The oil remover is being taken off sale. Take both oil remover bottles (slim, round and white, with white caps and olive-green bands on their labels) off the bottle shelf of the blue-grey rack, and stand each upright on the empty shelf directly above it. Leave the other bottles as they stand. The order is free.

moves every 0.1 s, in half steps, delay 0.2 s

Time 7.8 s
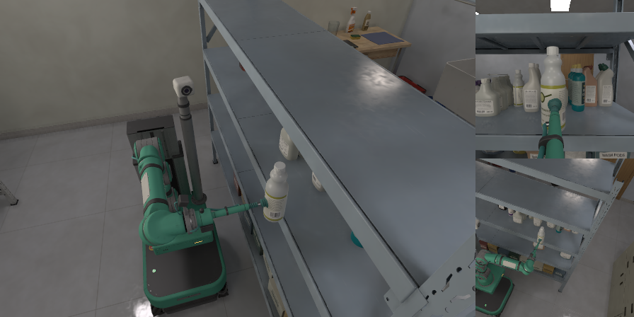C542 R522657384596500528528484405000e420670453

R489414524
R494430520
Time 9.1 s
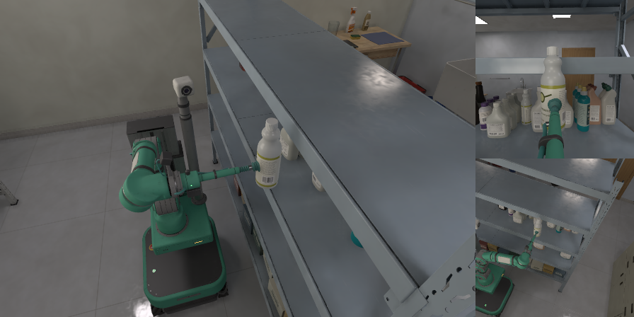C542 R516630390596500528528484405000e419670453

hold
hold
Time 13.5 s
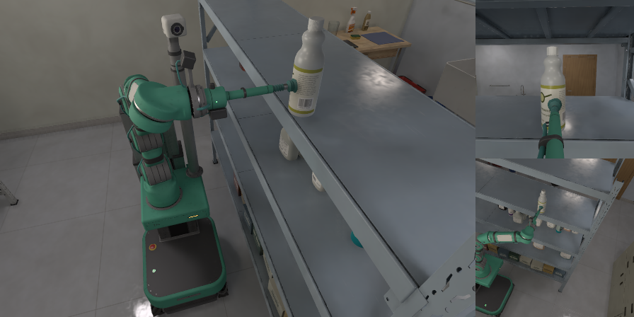C542 R537575399596500529529484406000e423615455

R540518522
R523522514
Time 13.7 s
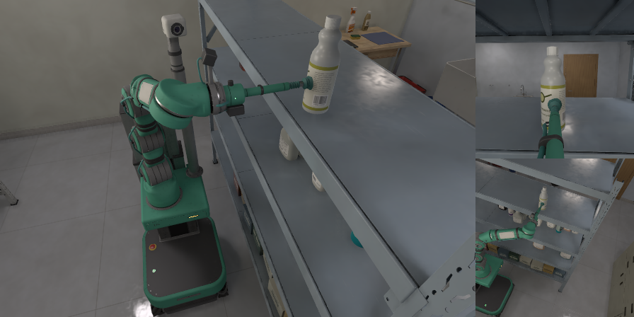C542 R546576403596500529529483406000e426615455

R510518508
R504514502501500502530
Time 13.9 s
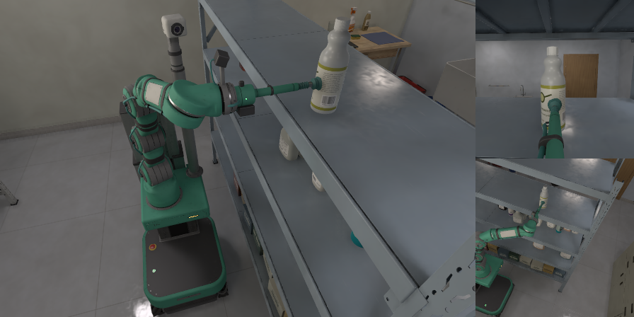C542 R551578405596500529528484406000e426615456

R499506503
R498500501500500500500
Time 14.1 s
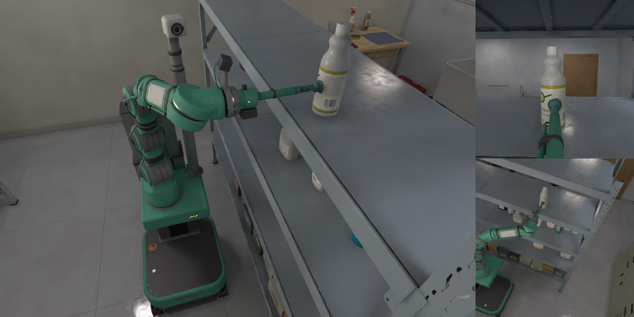C542 R551580406596500529528484406000e426615456

hold
hold
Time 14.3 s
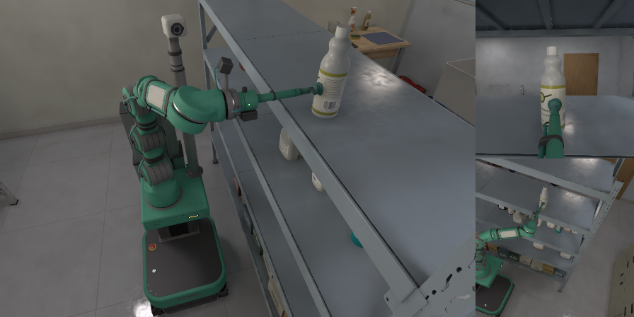C542 R551581406596500529529484406000e426615456

R496498500
hold
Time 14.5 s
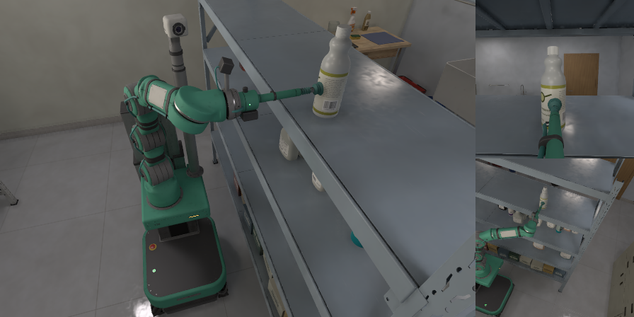C542 R552581406596500529529484406040e426615456

R496498500
R488496496
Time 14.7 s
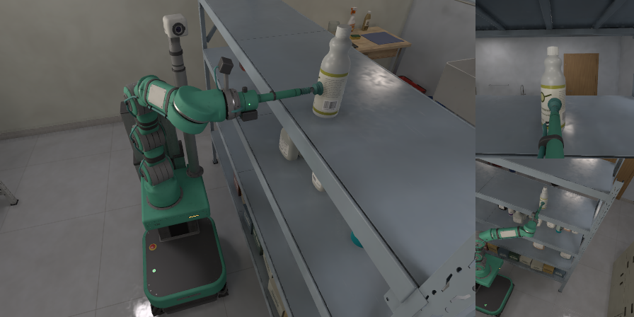C542 R551581406596500529529484406040e426615457

R477496494
R453496490
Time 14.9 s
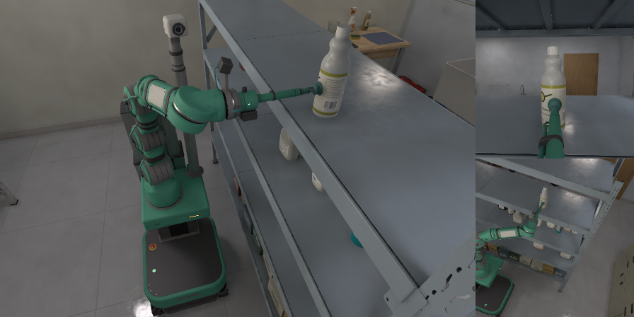C542 R551581406596500529529484406040e425615457

R433498488
R417500489
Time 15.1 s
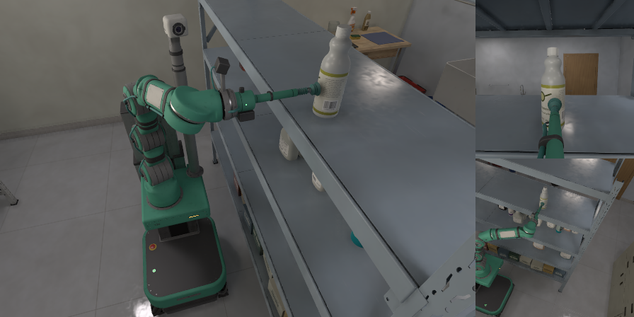C542 R549581405596500529529484406040e425615457

R411508495
R419528504500498500500
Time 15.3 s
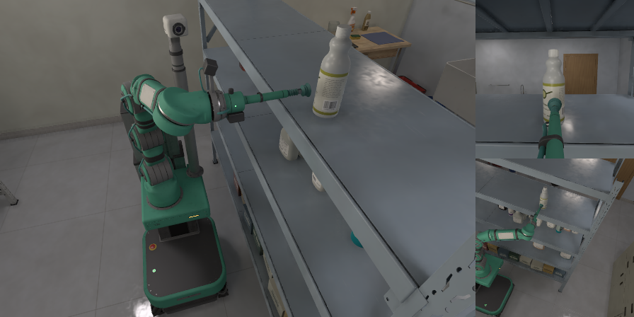C542 R542581403596500529528484405040e422614459

R435550511
R456572516
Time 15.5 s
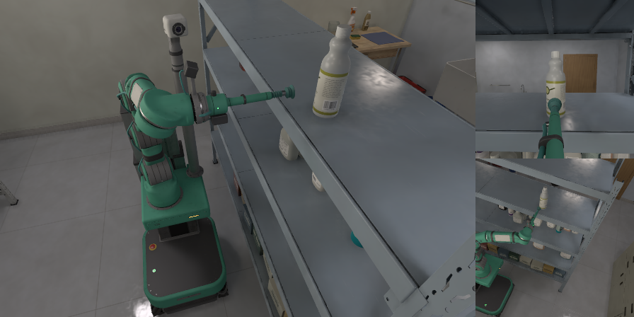C542 R532582403596500529528484405040e419614462

R470590524
R483600530499496503500
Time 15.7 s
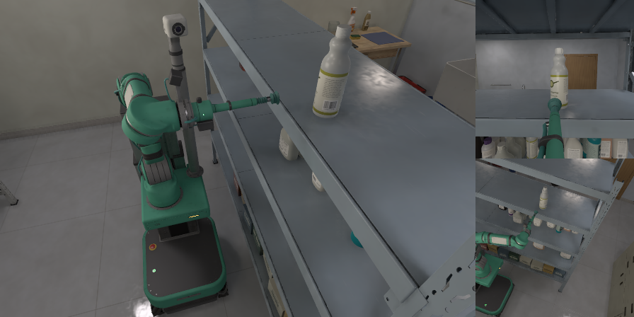C542 R525587404596499529528484405040e416613467

R489602531
R491604530
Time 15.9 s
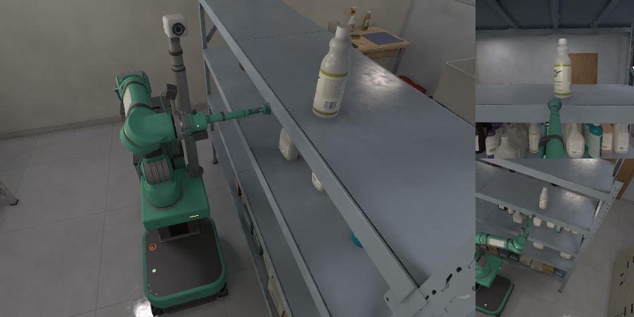C542 R522597406596499529528484405040e414614473

R490602533
R490602533498496501500
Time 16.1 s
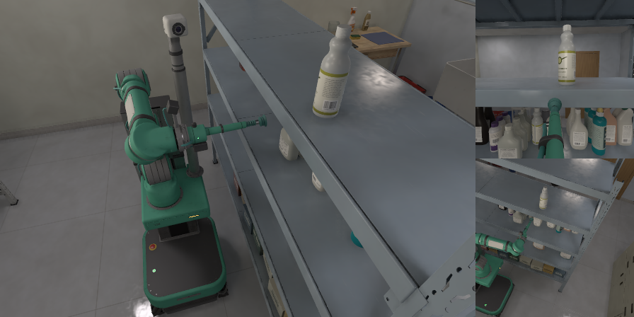C542 R520609410595499530529484406040e413614476

R490602533
R489602531
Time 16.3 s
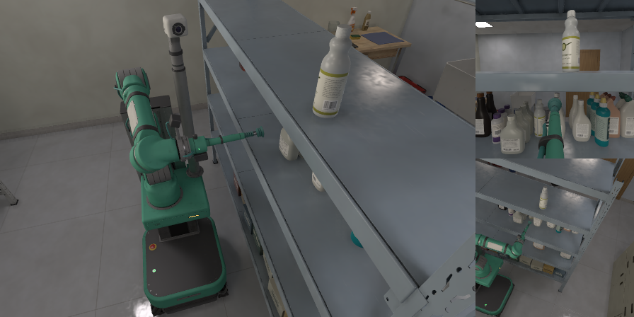C542 R519620413595499530529484406040e411615480

R490602533
R491602534
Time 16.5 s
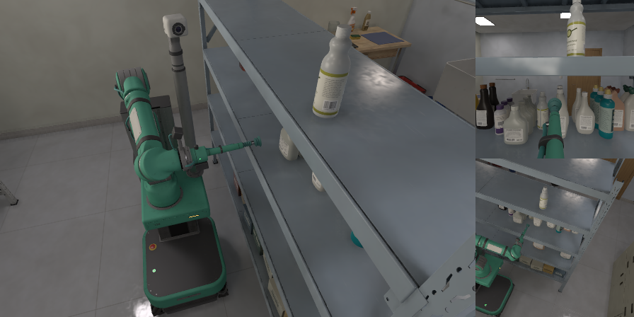C542 R518632417595499531530483406040e411616481

R494600535
R503596538
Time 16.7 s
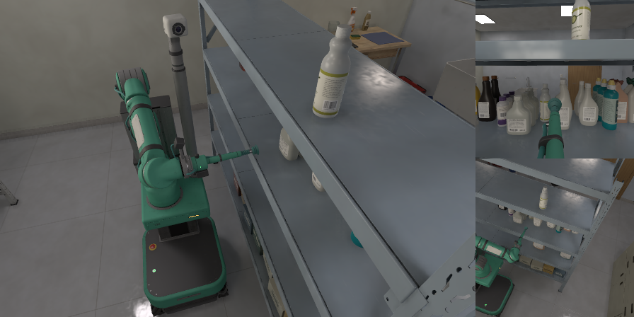C542 R517644421595499531530483406040e410616482

R517588541501498502500
R533572543
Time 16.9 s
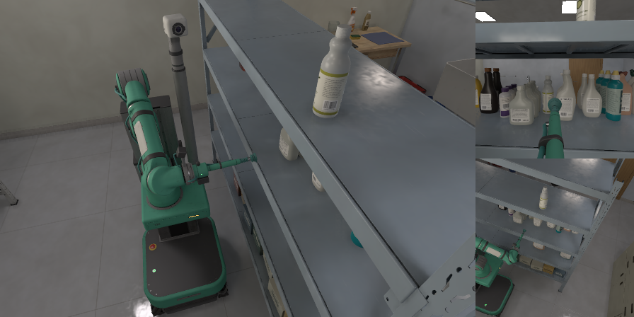C542 R516655425595499531530483406040e410617482

R546554546e501498480
R562534548e503496482
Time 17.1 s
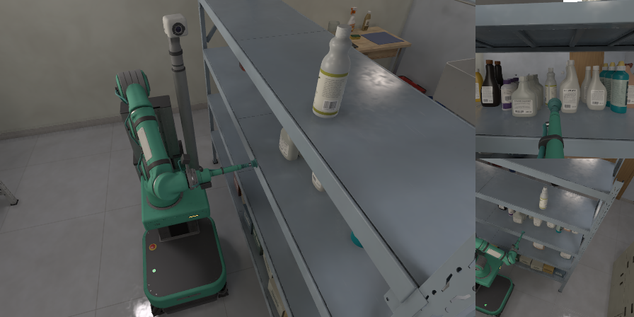C542 R518665429595499531531484406040e410618481

R574520545
R581508538
